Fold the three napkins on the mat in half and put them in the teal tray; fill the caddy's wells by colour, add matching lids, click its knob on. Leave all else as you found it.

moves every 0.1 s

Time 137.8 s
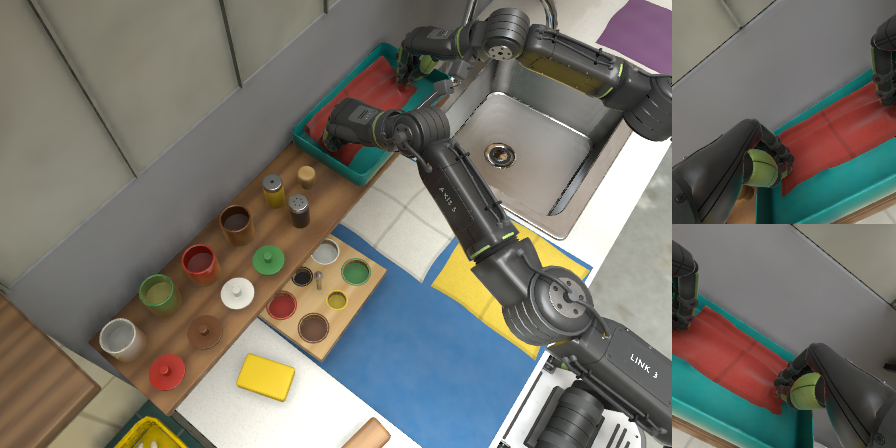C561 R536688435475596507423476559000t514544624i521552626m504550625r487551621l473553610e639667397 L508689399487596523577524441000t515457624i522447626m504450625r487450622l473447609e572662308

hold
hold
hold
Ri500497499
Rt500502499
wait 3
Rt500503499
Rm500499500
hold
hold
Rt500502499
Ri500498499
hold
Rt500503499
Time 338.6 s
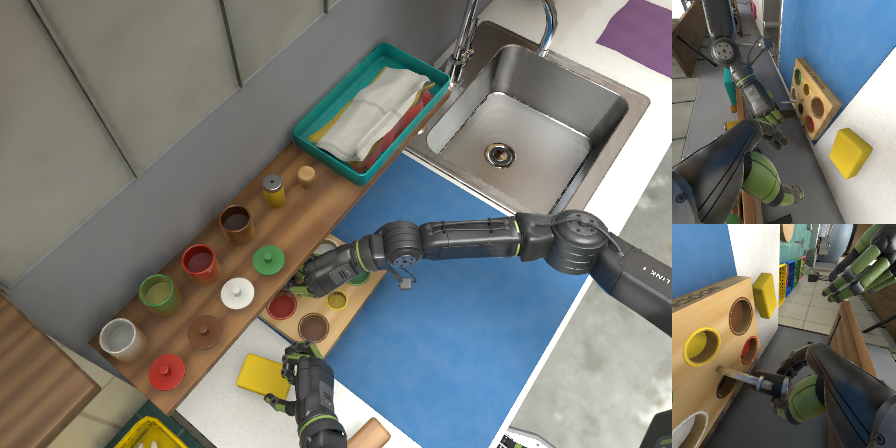C561 R484730353433555549441500419028t515526624i523570625m506568625r490543556l478542551e604697350 L480719299429562534457500410065t515493625i524414626m507414625r490460566l479461559e510669188

R502504503
R503505503499500499500
R503505504
R503505505498500499500
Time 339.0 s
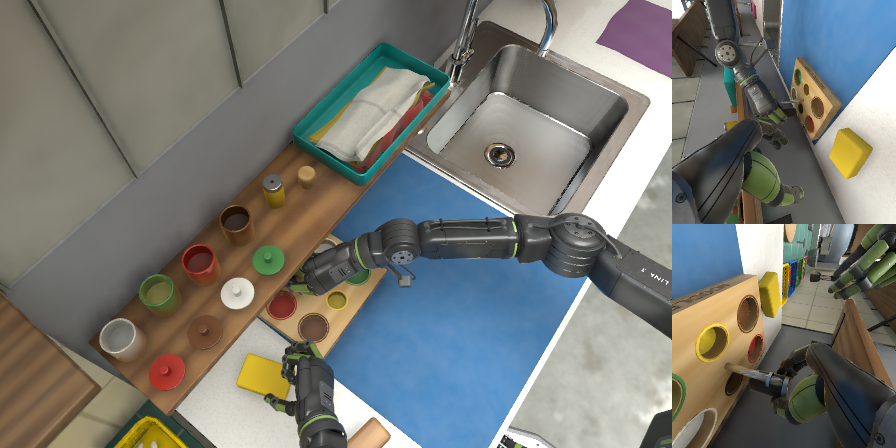C561 R484733355433556549441500419028t515526624i523570625m506568625r490543556l478542551e604699349 L480719299429562534457500410065t515493625i524414626m507414625r490460566l479461559e510669188

R503505504498500498500
R504505504499500498500
R504504504499500498500
R504504504498500498500
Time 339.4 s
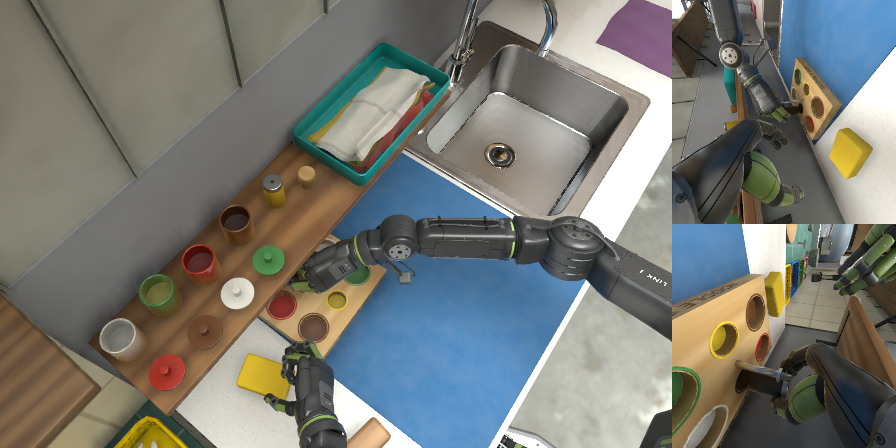C561 R485736357435560547441500419028t515526624i523570625m506568625r490543556l478542551e603700348 L480719299429562534457500410065t515493625i524414626m507414625r490460566l479461559e510669188

R503503502498500498500
R503502502
R503500501500500499500
hold
